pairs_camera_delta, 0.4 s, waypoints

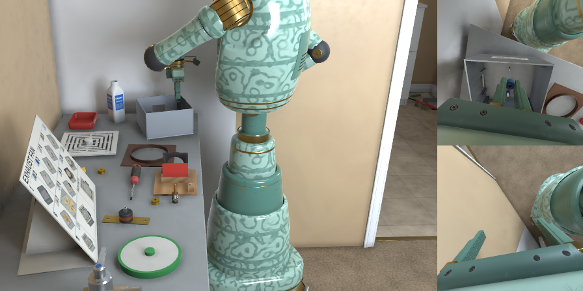R 213 -132 2194, 32 82 48, -31 57 -76, 110. L -170 -210 2048, -1 91 42, 18 42 -89, 17. Base. Camera 1579, 2 -91 -41

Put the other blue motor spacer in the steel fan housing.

R: position x=+0 y=+0 z=+0 | L: position x=-5 y=+66 z=+33 rotation rx=+0.2 ry=+0.0 rz=+0.1 grip=-8
